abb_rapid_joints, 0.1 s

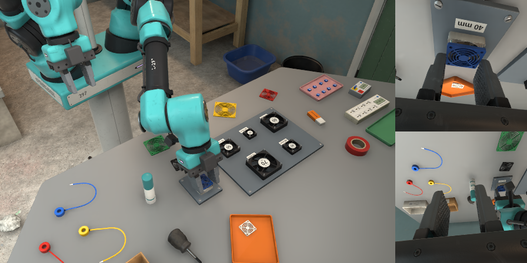R joints -9 6 127 -41 39 41, 501 -298 1086, 30 -5 -95, 8 100 -2, 36. L joints -32 78 44 -31 53 38, 809 -189 892, 34 -5 -94, 15 99 0, 39. Camera 1152 -558 1562, -50 50 -70, 71 71 0
T_ROB_R: MoveAbsJ [-9.0,6.4,126.9,-40.7,39.1,40.9], vmax, fine, tool0;
T_ROB_R: g_MoveTo 35.7;
T_ROB_L: MoveAbsJ [-32.2,78.0,44.4,-30.9,53.1,37.9], vmax, fine, tool0;
T_ROB_L: g_MoveTo 38.7;

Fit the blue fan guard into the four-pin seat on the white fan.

T_ROB_L: MoveAbsJ [-32.2,78.4,43.7,-30.7,53.4,37.6], vmax, fine, tool0;
T_ROB_L: g_MoveTo 30.9;
